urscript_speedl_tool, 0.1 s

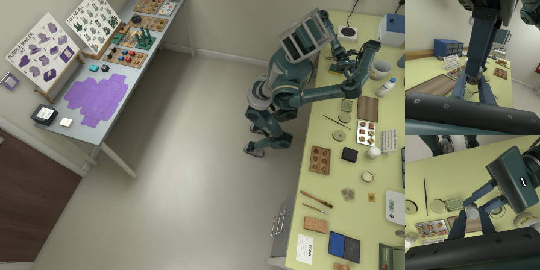R 826 1176 1003, 1 100 0, 29 0 96, 27. L 826 1210 1003, 11 6 -99, -99 0 -11, 24. Base. Camera 2184, -7 88 47, 100 8 0

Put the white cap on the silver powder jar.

speedl(in_tool([-0.005, 0.003, 0.001, 0.00, 0.03, 1.75]), a=5) # right
rq_move(255) # right
speedl(in_tool([0.000, 0.000, 0.000, 0.00, 0.00, 0.00]), a=5) # left
rq_move(255) # left
set_base([0.000, 0.000, 0.00])
